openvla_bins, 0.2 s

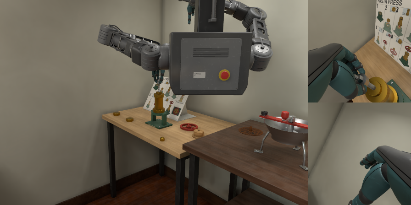R 229 -536 1557, 0 70 72, 20 -70 68, 96, tips 15 -12 123, 21 106 124, 4 106 125, -13 107 122. L 32 -138 1598, 0 97 24, 52 21 -83, 20, tips 13 -29 124, 24 -64 125, 6 -64 124, -10 -43 56. Base. Camera 564, 0 -97 -25

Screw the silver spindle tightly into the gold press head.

128 128 128 128 128 128 255 128 128 128 128 128 128 128 128 128 128 128 128 128 129 128 128 204 147 13 128 128 128 128 128 128 128 128 128 128 128 128 128 128 128
